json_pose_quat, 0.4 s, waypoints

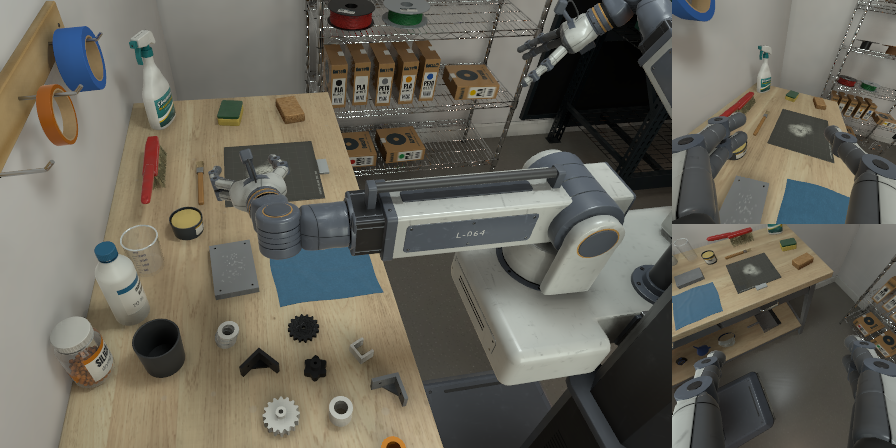R 516 6 316, 28 62 -73, 91 -41 0, 126, tips 0 -75 146, 12 74 147, -12 74 147. L 294 658 256, 95 18 -27, 21 -97 11, 86, tips 0 54 146, 12 -49 147, -12 -49 147. Camera -424 639 817, 69 -15 -70, -18 -98 4
{"right": {"position": [0.516, 0.006, 0.316], "rotation": [0.197, -0.781, -0.505, -0.309], "gripper": 0.126, "thumb": [0.000, -0.075, 0.146], "index": [0.012, 0.074, 0.147], "middle": [-0.012, 0.074, 0.147]}, "left": {"position": [0.294, 0.658, 0.256], "rotation": [0.020, -0.788, -0.119, -0.604], "gripper": 0.086, "thumb": [0.000, 0.054, 0.146], "index": [0.012, -0.049, 0.147], "middle": [-0.012, -0.049, 0.147]}}

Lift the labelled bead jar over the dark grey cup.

{"left": {"position": [0.201, 0.752, 0.209], "rotation": [0.149, -0.767, -0.322, -0.535], "gripper": 0.085, "thumb": [0.000, 0.052, 0.146], "index": [0.012, -0.051, 0.147], "middle": [-0.012, -0.051, 0.147]}}
